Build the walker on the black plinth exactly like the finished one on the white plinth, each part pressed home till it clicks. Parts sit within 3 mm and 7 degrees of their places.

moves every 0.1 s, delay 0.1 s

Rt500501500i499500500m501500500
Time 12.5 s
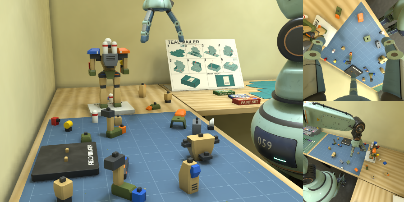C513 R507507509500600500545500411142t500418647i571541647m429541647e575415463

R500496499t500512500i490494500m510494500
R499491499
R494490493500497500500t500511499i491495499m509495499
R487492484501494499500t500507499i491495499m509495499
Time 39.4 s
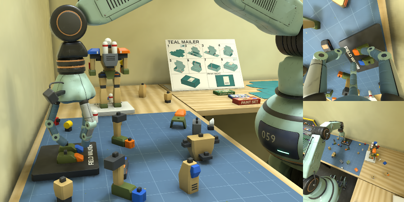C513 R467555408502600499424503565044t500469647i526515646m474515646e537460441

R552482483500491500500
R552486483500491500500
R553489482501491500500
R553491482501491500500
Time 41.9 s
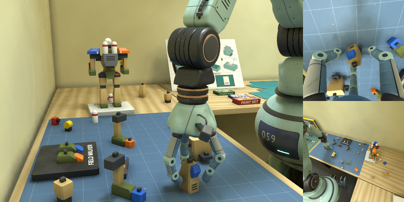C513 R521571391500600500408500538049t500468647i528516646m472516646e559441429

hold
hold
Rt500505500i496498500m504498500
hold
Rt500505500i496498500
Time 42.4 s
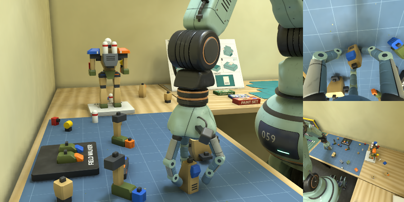C513 R521571391500600500408500538043t500471647i526515646m474515646e559441429

Rt500505500i496498500m504498500
Rt500505500i496498500m504498500
Rt500505500i496498500m504498500
Rt500501500i500499500m500499500
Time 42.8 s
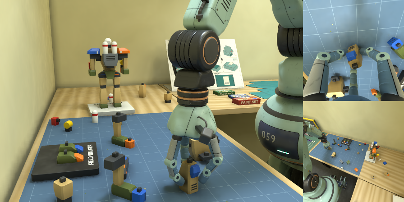C513 R521571391500600500408500538035t500476647i522513647m478513647e559441429

Rt500505498i494496497m506496497
Rt500510495i487492494m512493494
Rt500513494i483490492m517491492
R500497500m515491493
R499491501500499500500
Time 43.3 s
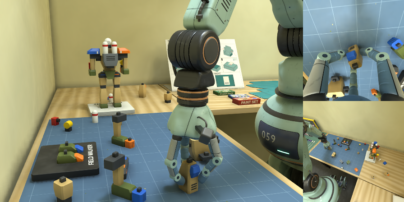C513 R521571391500600500408500538032t500477646i521512646m479512645e559441429

R492483504500496500500
R481476509500491500500
R468474516500485500500
R457476522500480500500
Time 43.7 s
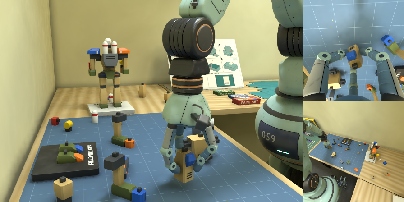C513 R513561395500600500403500525032t500477646i521512646m479512645e560437434

R450480525500477500500
R449484525500476500500
R447487526501475501500
R447489526501475501500
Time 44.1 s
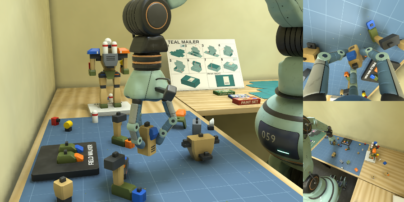C513 R493554405501600499400501494032t500477646i521512646m479512645e552441440

R447492527500474500500m515493494
R447495527500474500500
R447498527500475501500
R447501526500475501500
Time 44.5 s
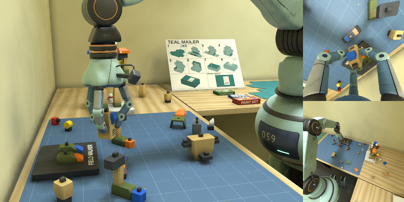C513 R470551417501600500410501457032t500477646i521512646m479512646e540452445

R450506525500476501500
R458511521500480501500
R470513514500486501500
R484514507500492501500
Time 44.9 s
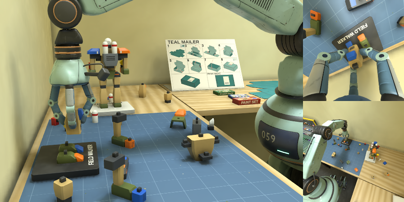C513 R448555428501600500430501428032t500477646i521512646m479512646e529470449

R494510502
R498504501
hold
R500500500500500501500
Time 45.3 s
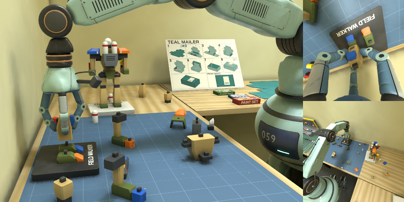C513 R447558428501600500432500427032t500477646i521512646m479512646e528473449

hold
hold
R500501500500502499500
R500503501500503498500
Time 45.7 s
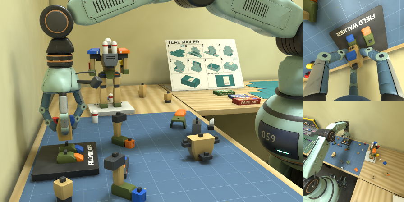C513 R447558428501600500431500427032t500477646i521512646m479512646e528473449

R500505501
R500506500
R500506500
R500506500
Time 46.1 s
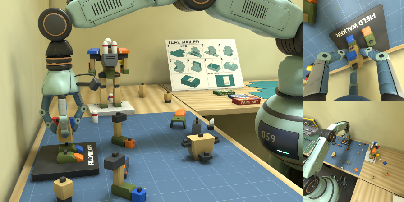C513 R447560429502600500430501428032t500477646i521512646m479512646e527475449

hold
hold
hold
R500501500t500518492i475486486m523488488
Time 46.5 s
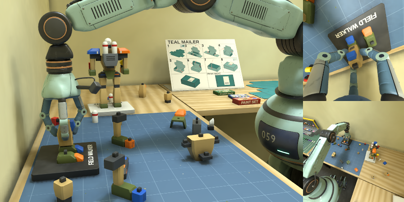C513 R447562429502600500430501428032t500477646i521512646m479512646e527476449

R500504500t500524487i469483479m529484481
R500505500i468482479m529484481
R500505500t500524487m529484481
R500507500
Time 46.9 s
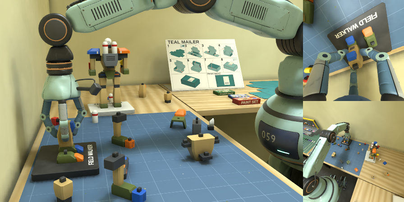C513 R447563429501600499430501428030t500478645i521513646m480512645e527476449

R500510500
R500512499
R500514499
R500516500500500499500
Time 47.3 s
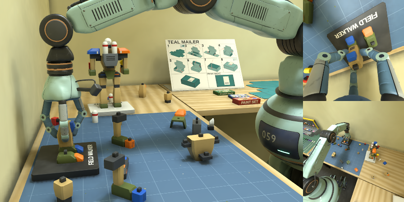C513 R447563429501600499430500428030t500478645i521512645m480512645e527477449

R499501499500500500500i470482480m529483481
R499500499
R499502499500500500500
hold
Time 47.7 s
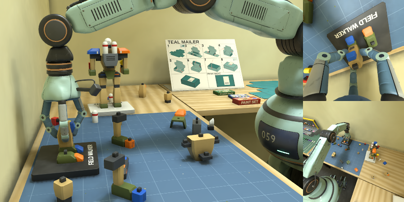C513 R447563429502600499430501428030t500478645i521512645m480511645e527476449

hold
hold
R500500500t500518492i477487488m521488488
R500499500t500505498i493496497m507496497
R500499499t500499500i501500500m499500500
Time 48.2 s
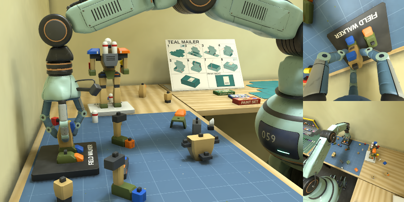C513 R447563429502600499430501428031t500477646i521512646m479511645e527476449

R500498499t500497500i503501500m497501500
Rt500495500i504502500m496502500
R500497500t500491500i507504500m493505500
R501493500t500491501m494505501
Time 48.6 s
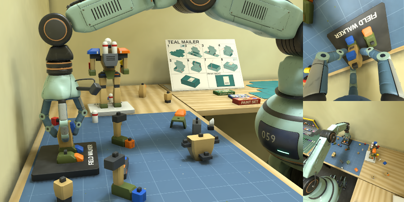C513 R447562428501600499430500428039t500473646i524514646m476513645e527476449

R502487501t500495501
R508476504
R516468509500498499500
R527464516500496499500
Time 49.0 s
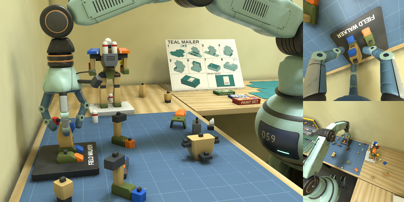C513 R450552430502600499431500427052t500466647i530517646m471517646e531465451

R537467522500495500500
R543472528500494500500i500500501
R545478532500494499500
R545482535500493499500
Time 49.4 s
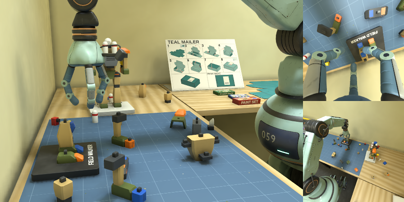C513 R466541440501600499437500423052t500466647i530517646m471517646e545441457

R544486538501492499500
R543488541501492499500
R541491543500492499500
R538493546500491499500
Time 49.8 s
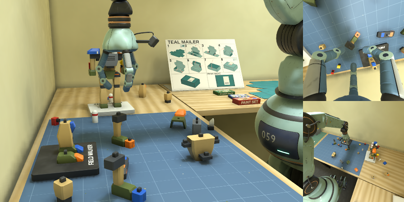C513 R486535457501600499446500416052t500466647i530517647m471517646e561426464

R535495548501491500500
R532496549501491500500
R530498551501491499500
R527500553501491499500
